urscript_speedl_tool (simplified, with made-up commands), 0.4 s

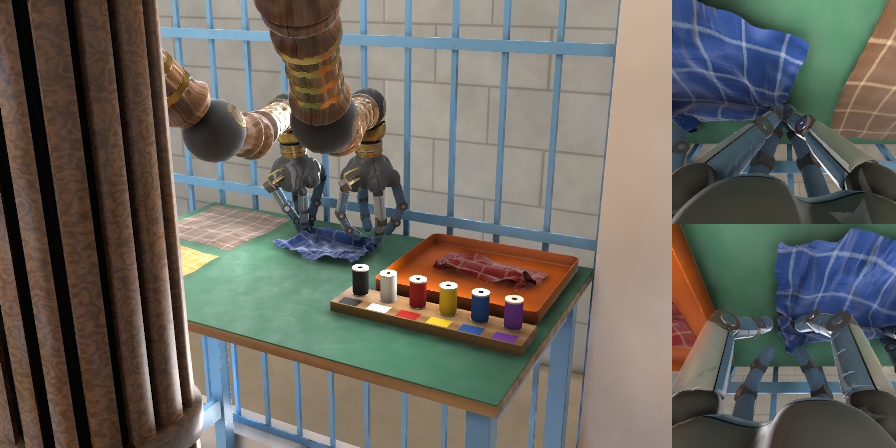R 69 590 1638, 4 100 6, -24 -5 97, 50, tips 0 -35 179, 35 0 179, 0 35 179, -35 0 179. L -91 608 1740, 8 99 12, -97 10 -24, 0, tips 0 7 182, 10 -1 184, -1 -11 184, -10 -1 182. Base. Camera 618, -1 33 94, 100 2 0

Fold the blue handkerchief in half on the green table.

right: speedl(in_tool([0.023, -0.031, -0.002, 0.11, 0.10, 0.00]), a=5)
right: rq_move(189)
right: set_thumb([0.000, 0.000, 0.000])
right: set_index([0.000, 0.000, 0.000])
right: set_middle([0.000, 0.000, 0.000])
right: set_ring([0.000, 0.000, 0.000])
left: speedl(in_tool([0.000, 0.000, 0.000, 0.00, 0.00, 0.00]), a=5)
left: rq_move(255)
left: set_thumb([0.000, 0.000, 0.000])
left: set_index([0.000, 0.000, 0.000])
left: set_middle([0.000, 0.000, 0.000])
left: set_ring([0.000, 0.000, 0.000])
set_base([0.000, 0.000, 0.000])
